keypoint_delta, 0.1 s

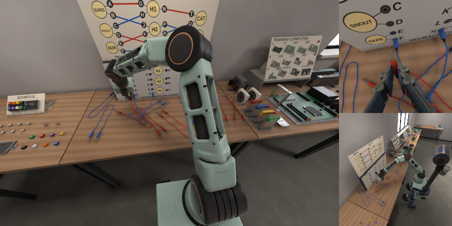R -262 481 587, -11 89 44, 98 1 21, 13. Base. Head -7 47. Camera 593, 0 73 68, 100 0 0

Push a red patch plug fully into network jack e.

R500505519521499507496499498 B500500500 E500500
